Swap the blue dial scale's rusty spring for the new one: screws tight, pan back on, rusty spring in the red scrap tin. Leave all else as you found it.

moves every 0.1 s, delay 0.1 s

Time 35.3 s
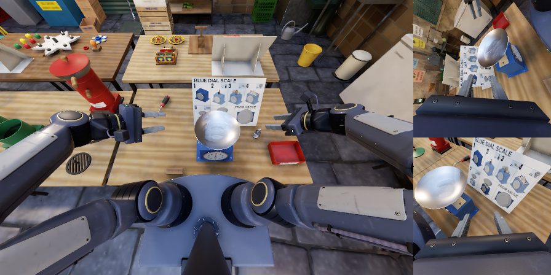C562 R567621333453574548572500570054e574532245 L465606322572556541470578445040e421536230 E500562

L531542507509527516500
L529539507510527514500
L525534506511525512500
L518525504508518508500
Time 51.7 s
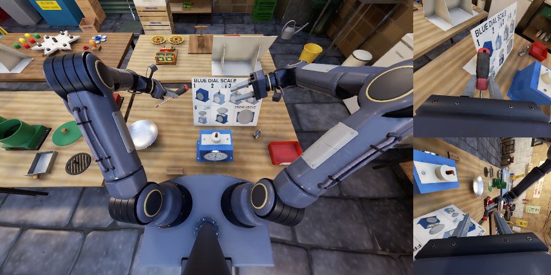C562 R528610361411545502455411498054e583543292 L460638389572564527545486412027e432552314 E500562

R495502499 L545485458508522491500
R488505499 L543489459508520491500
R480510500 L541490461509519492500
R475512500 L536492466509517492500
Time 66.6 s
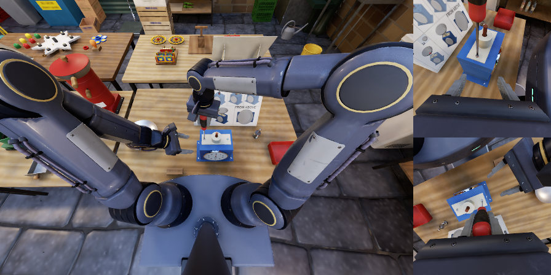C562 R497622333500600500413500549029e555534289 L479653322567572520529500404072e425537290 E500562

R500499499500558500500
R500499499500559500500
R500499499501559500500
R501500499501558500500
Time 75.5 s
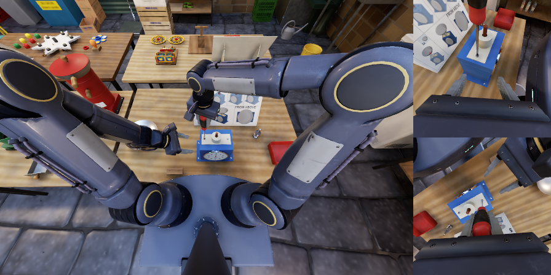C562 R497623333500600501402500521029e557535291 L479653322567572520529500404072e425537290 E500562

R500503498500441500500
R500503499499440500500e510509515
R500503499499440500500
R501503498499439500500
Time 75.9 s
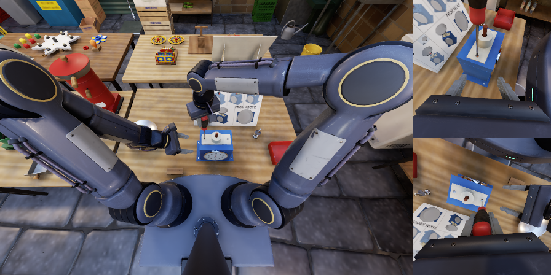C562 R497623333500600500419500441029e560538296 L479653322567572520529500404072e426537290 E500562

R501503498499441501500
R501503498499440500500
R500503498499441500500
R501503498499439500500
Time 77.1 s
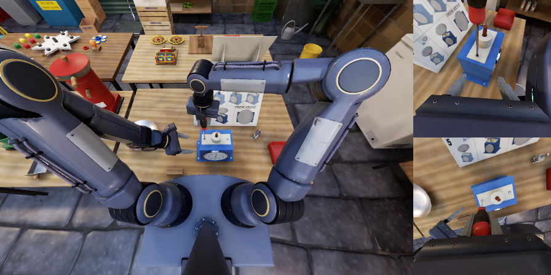C562 R496623332501600501600499499029e570551311 L479653322567572520529500404072e425537290 E500562

R501503499499439500500
R501503499500441500500
R501503499500440500500e507522517
R501502499500444500500
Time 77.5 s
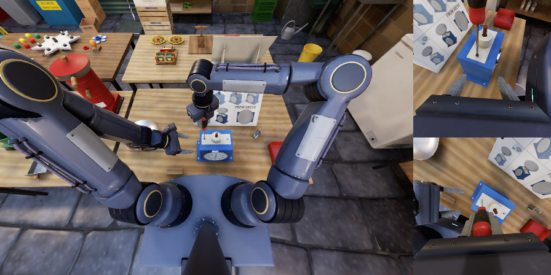C562 R497623332501600501567499574029e572558317 L479653322567572520529500404072e425537290 E500562

R501502499500463500500
hold
R501503499500497500500
hold
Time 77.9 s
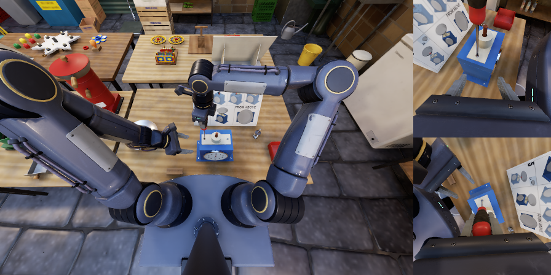C562 R497623332501600501530499595029e573561319 L479653322567572520529500404072e425537290 E500562

R501502499
R501498499
R501494499500503500500
R501494499500523500500
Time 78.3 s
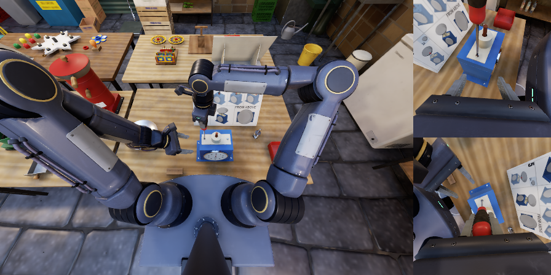C562 R497622332501600501531499595029e573561319 L479653322567572520529500404072e425537289 E500562

R500496499500544500500
R500498499500557500500
R500499499500558500500e495484487
R500499499501559500500
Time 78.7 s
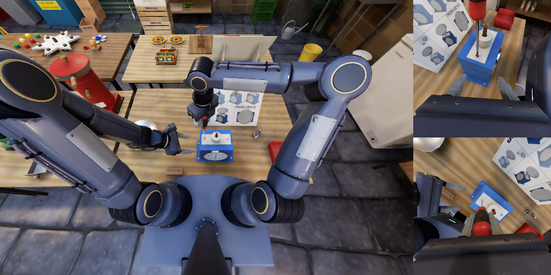C562 R497622332501600500580499560029e572555315 L479653322567572520529500404072e425537289 E500562

R501499499501559500500
R500499498500559500500
R500500499500559500500
R500499499500558500500
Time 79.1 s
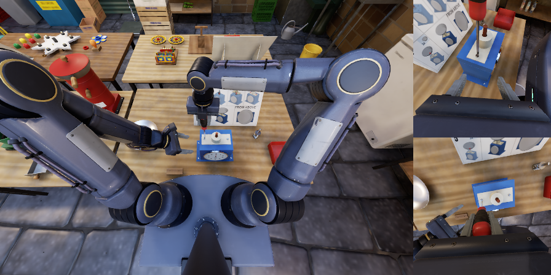C562 R497622332501600499596499471029e568547307 L479653322567572520529500404072e425537290 E500562

R501499499500559500500e494490488
R501499499500558500500
R501500499500559500500
R500499499501558500500
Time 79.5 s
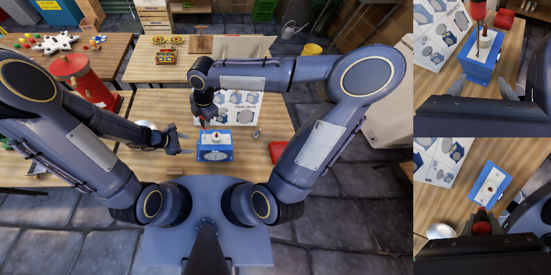C562 R497622332500600499542499409029e566543302 L479653322567572520529500404072e425537289 E500562

R500499498500559500500
R500499499500559500500
R501500499500558500500
R500500499500559500500
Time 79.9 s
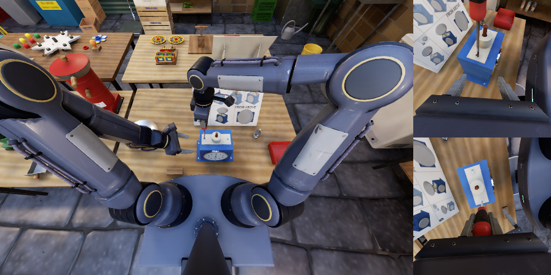C562 R497622332500600499461499408029e562539297 L479653322567572520529500404072e425537289 E500562

R500499499500558500500e494494493
R500499499500559500500
R501499499500558500500
R501499499500559500500
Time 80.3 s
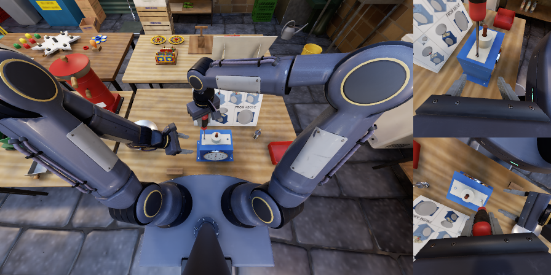C562 R497622332499600500406499467029e559536293 L479653322567572520529500404072e425537290 E500562

R500499499500560500500
R500499499500559500500
R500499499500559500500
R501499499500559500500
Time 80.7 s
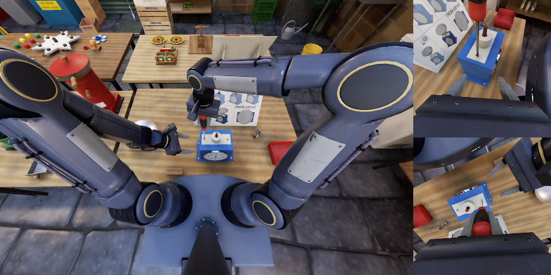C562 R497622332500600500408500540029e556535290 L479653322567572520529500404072e426537290 E500562

R501500499500558500500
R501500499501558500500
R500499499501558500500
R501499499500558500500
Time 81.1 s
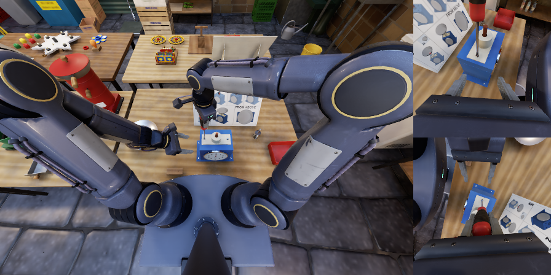C562 R497622332500600501478499598029e552532286 L479653322567572520529500404072e426537290 E500562

R501500499500554500500e493499496
R501501499500535500500
R501502499
R500504499
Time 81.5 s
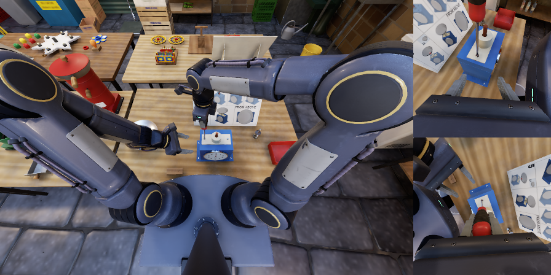C562 R497623333500600500530500595029e550532284 L479653322567572520529500404072e426537290 E500562

R500505499500496500500
R500503499500477500500
R501503499500455500500
R501503499500444500500
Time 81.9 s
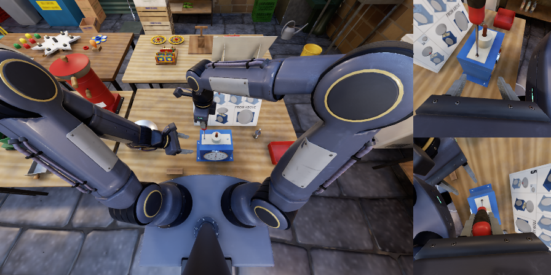C562 R497623333501600501499499600029e551532286 L479653322567572520529500404072e426537290 E500562

R501503499500442501500
R501503498500441501500
R500503498500439500500
R500503498500440500500
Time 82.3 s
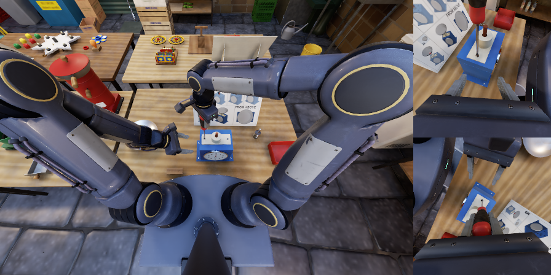C562 R497623333500600501425499566029e554534289 L479653322567572520529500404072e425537290 E500562

R500503499500441500500
R501503499499440501500
R501503498499441501500e511507513
R500503498500441501500
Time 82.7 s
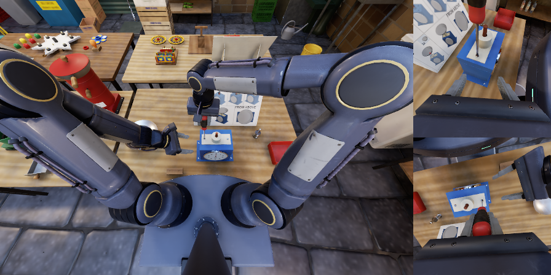C562 R497623333500600500401500489029e558536293 L479653322567572520529500404072e425537290 E500562

R500503498500441500500
R500503498499441500500
R500503498499440500500
R501503498499439500500
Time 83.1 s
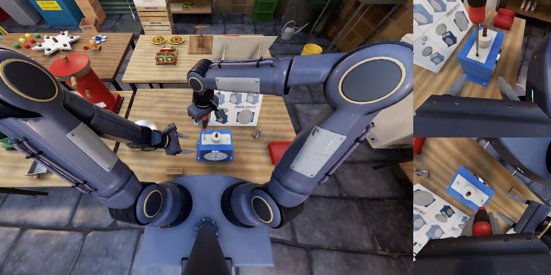C562 R496623333500600500441500419029e561538297 L479653322567572520529500404072e425537290 E500562

R501503498499440500500
R501503498499441500500e510512515
R501503498499440500500
R501503498499441500500
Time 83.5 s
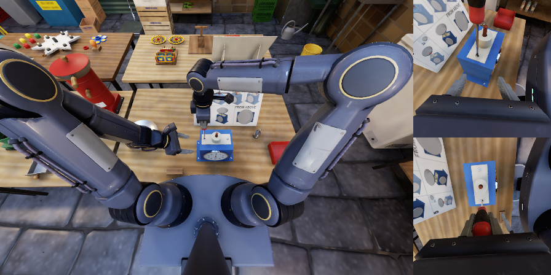C562 R496623333500600500521500402029e565542302 L479653322567572520529500404072e425537290 E500562

R501503498499441500500
R501503498499440500500
R501503499499440500500
R501503499499441500500e509516517
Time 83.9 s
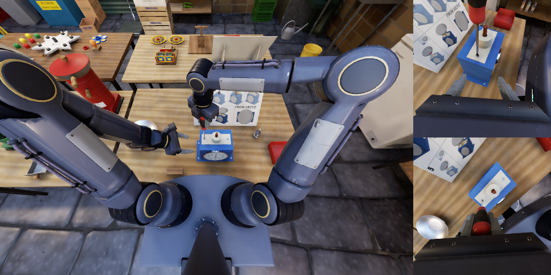C562 R496623333501600500580499441029e567545305 L479653322567572520529500404072e425537290 E500562

R501503499500439500500
R502503499500440500500
R501503499500440500500
R501503499500441500500e508520517
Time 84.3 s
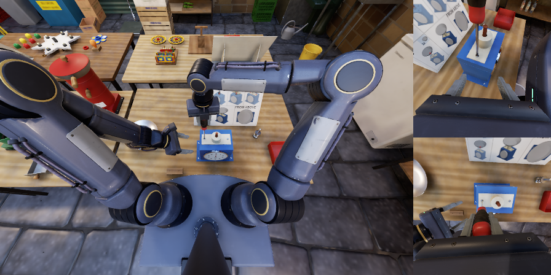C562 R497623332501600500595499530029e571552313 L479653322567572520529500404072e425537290 E500562

R501503499500440500500
R501503499500441500500
R501503499500443500500
R501503499500463500500
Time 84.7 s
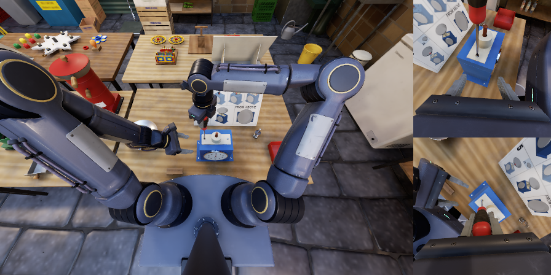C562 R497623332501600501542499591029e573560319 L479653322567572520529500404072e425537290 E500562

hold
hold
hold
R501498499
R501494499500503500500
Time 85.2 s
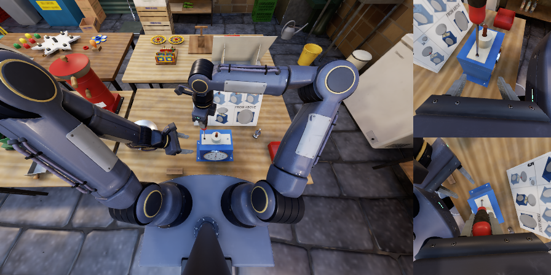C562 R497623332501600501530499595029e573561319 L479653322567572520529500404072e425537289 E500562

R501493499500521500500
R500496499500541500500e498488492
R500499499500552500500
R500500500500554500500
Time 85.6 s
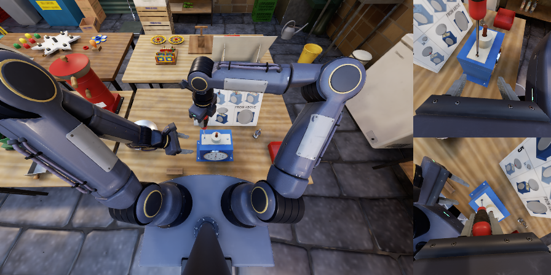C562 R497622332501600500570499571029e572557316 L479653322567572520529500404072e425537290 E500562

R500499499500556500500
R500499498500556501500
R500499498501555500500
R501499499500555500500e494488488
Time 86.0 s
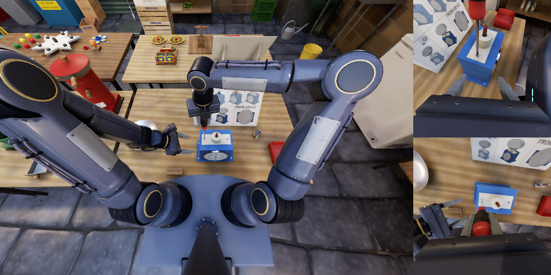C562 R497622332501600500600499499029e570550310 L479653322567572520529500404072e425537290 E500562

R501499499500554500500
R501499499500554500500
R500499499500555500500
R500499499500555500500
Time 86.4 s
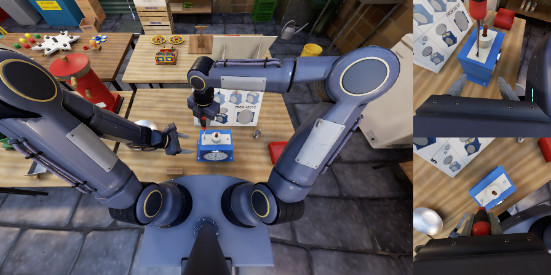C562 R497622332500600499571499429029e567545304 L479653322567572520529500404072e425537290 E500562

R500500499500555500500
R500500499500556500500
R500499499500556500500e494493491
R501499499500555500500
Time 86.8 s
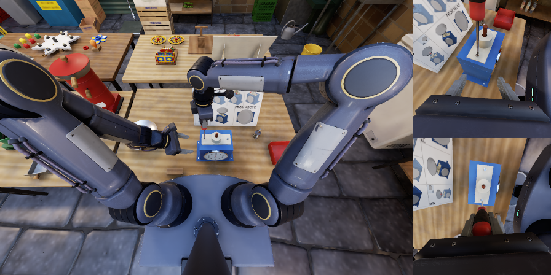C562 R496622332500600499500499400029e564541300 L479653322567572520529500404072e425537290 E500562

R501499499500555500500
R500499498500555500500
R500499499500556500500
R501499499500555500500
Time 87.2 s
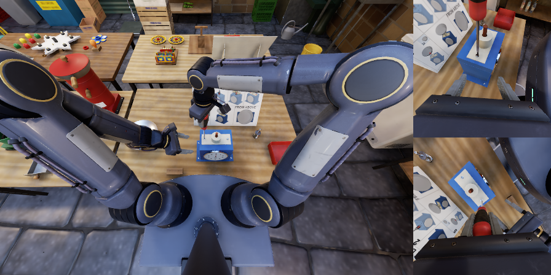C562 R497622332499600500429499429029e561538295 L479653322567572520529500404072e425537290 E500562

R500500499500555500500
R500500499500555500500
R500499499500554500500
R501499499500551500500
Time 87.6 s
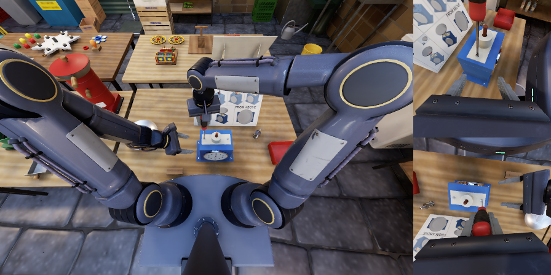C562 R497622332499600500400499500029e558535291 L479653322567572520529500404072e426537290 E500562

R501501499500533500500
R501503499500513500500
R501504499
R500504499500496500500
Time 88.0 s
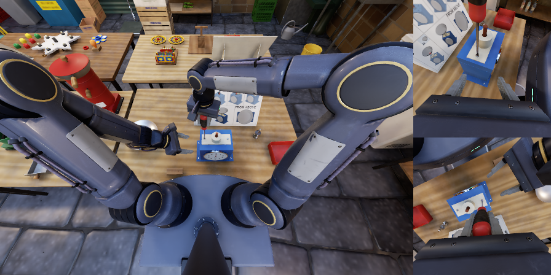C562 R497623333500600500405500530029e556535290 L479653322567572520529500404072e425537290 E500562

R500503498500478500500
R500503498500458500500e508506511
R500503498499446501500
R501503499499444501500
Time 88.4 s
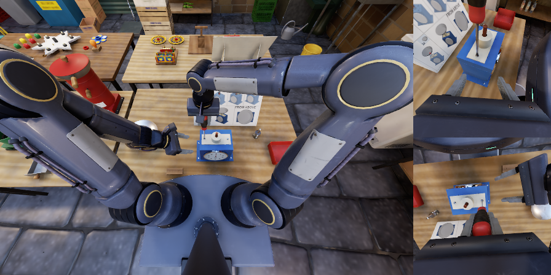C562 R497623333500600501402500482029e558536293 L479653322567572520529500404072e425537290 E500562

R501503498499442501500
R500503498499442500500
R500503498499443500500
R500503498499443500500
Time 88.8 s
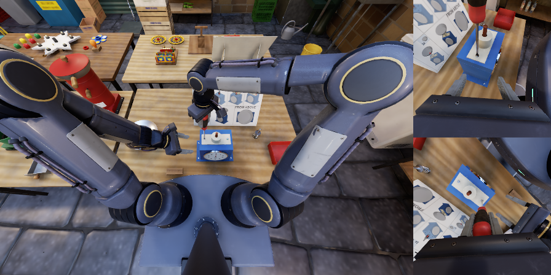C562 R497623333500600500445500417029e561539297 L479653322567572520529500404072e425537290 E500562

R501503498499443501500
R501503498499442500500
R501503498499442500500e509512515
R501503498499444500500
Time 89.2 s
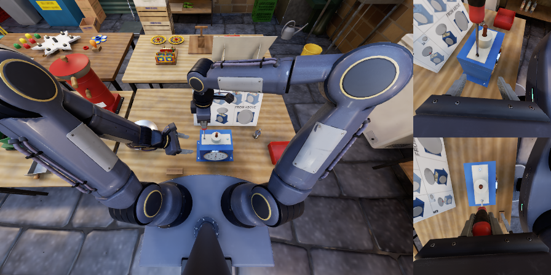C562 R496623333500600500511500401029e564541300 L479653322567572520529500404072e425537290 E500562

R501503498499442500500
R501503498499443500500
R501503499500442500500
R501503499499442500500e509516517
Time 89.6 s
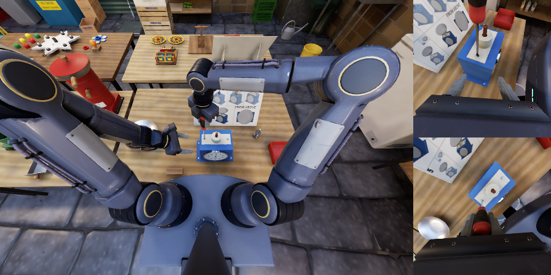C562 R497623332501600500585499447029e568546306 L479653322567572520529500404072e425537290 E500562

R501503499499443500500
R501503499499443500500
R501503499500442500500
R501503499500442500500
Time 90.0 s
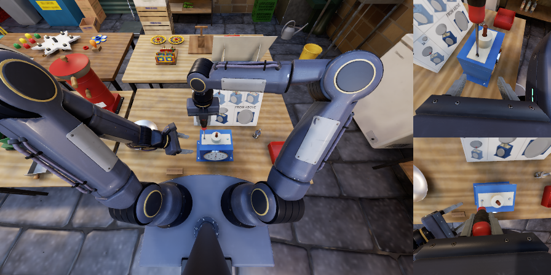C562 R496623333501600500597499524029e570552312 L479653322567572520529500404072e425537290 E500562

R501503499500442500500e508520517
R501503499500447500500
R501503499499465500500
hold
